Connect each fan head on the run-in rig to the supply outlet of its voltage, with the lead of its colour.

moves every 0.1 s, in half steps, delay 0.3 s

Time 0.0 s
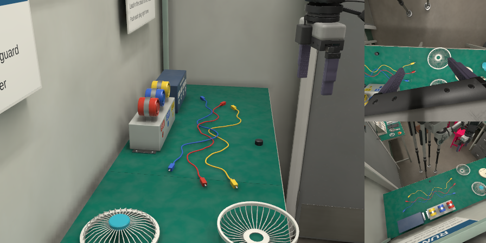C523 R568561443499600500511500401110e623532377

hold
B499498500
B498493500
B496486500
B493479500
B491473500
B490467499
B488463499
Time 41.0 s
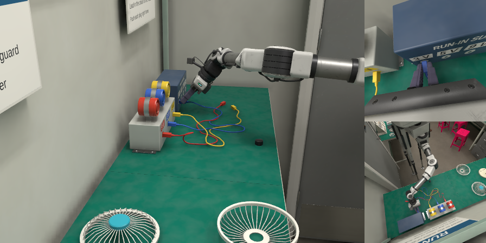C523 R498630612436576509515501599012e569570524

R504502500
hold
hold
R504502500500500500518
hold
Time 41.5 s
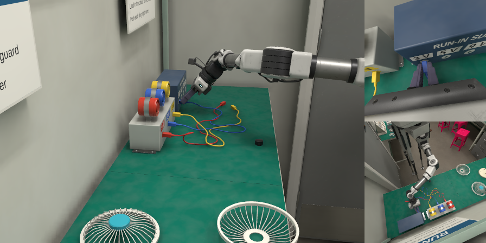C523 R498630612433574510515500599012e568570523

hold
hold
hold
hold
R504492500500502500500
R519478500500506500500
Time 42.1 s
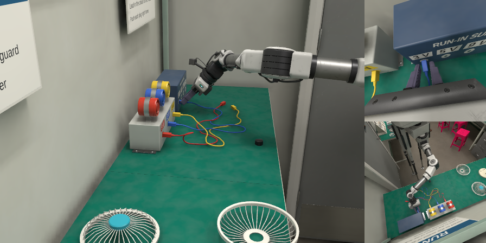C523 R499630612433574510515500599030e568570522

R530468502499518498500
R537468505501536497500e496468450
R538476507501552497500
R541482509501562497500
R544486512501568497500
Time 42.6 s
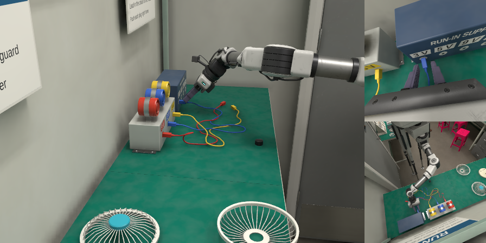C523 R502627612434574514521500598030e568567519

R543488515501570497500
R544490517501570497500
R544494517499570498500
R546496516500572500500
R546498516500572500500
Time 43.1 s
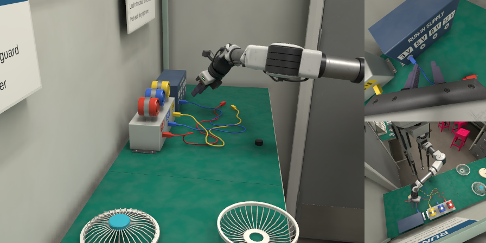C523 R513622614451575545568500574030e567564503

R544500517500570500500
R545502518499570498500
R547504517497570499500
R547504517498570501500
R544508517498566501500
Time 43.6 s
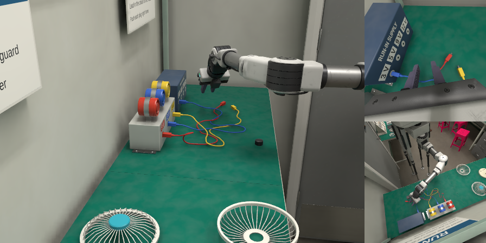C523 R524621618486576564598500521030e567573497

R543512515500558500500
R539520516500542500500
R529526515500524500500
R518522510498512501500
R508512505
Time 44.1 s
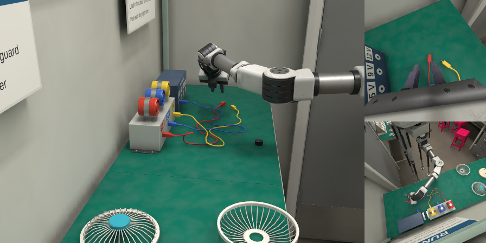C523 R536622623524576560593499464030e567583509

hold
hold
hold
R503518515500506500500
R505536530500512500500
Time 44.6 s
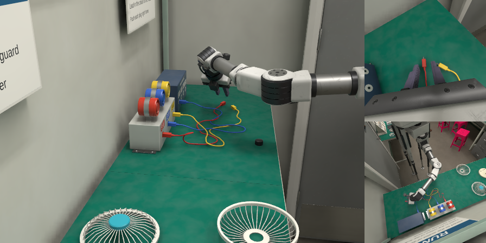C523 R540627625531577556588500453030e567585514

R506550532500514500500
R504552521500510500500
R502542511500506500500
R503532505500502500470
R501518502
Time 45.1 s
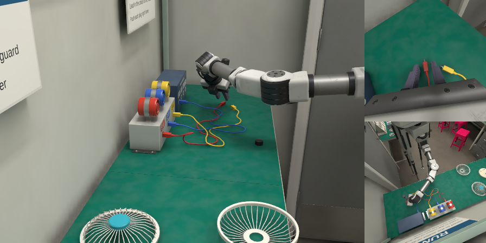C523 R541635630535577554584500446030e569590522

R500508500
hold
hold
hold
hold
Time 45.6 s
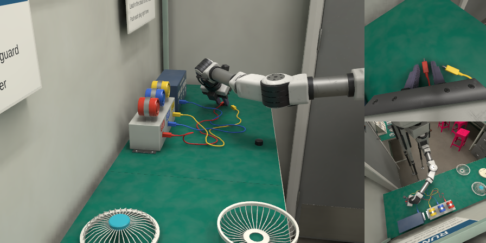C523 R541639631535576554584500445022e570592524

R503506498
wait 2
R502486499499494498500
R497468499499484498500
R488458503500466500500
R480464506500450500500
R477472508500438500500
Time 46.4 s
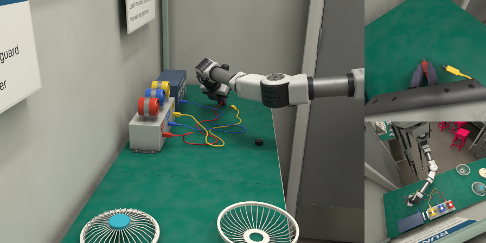C523 R541638631534576555585500448012e569591523

R472476508500432500500
R469480511501430502500
R466484510500430500500
R465490508500430500500
R462492508500428500500
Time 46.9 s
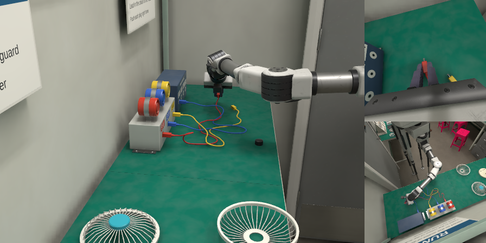C523 R535630633504577564600500494012e567583512

R462494508500428500500
R463496509500428500500e511464550
R462498508500428500500e512482556
R464500507500428500500e516490568
R463500505500428500500
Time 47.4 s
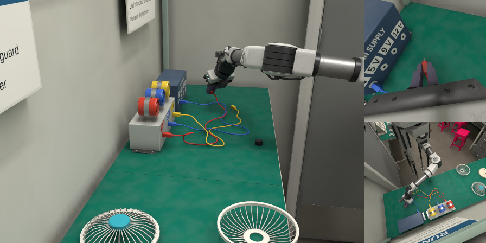C523 R526627635466577555585500553012e568566516

R464502507501430502500
R463504505499436503500
R466508506498444501500
R467512504500460500500
R470514505500478500500
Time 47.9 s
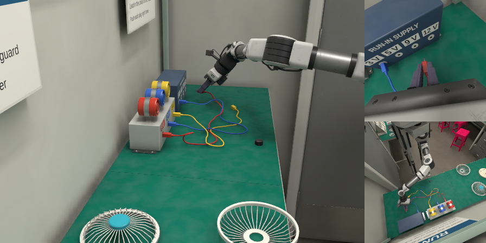C523 R517627637440576525539499592012e572564534

R479510501500492500500
hold
hold
hold
R492502503499500503500
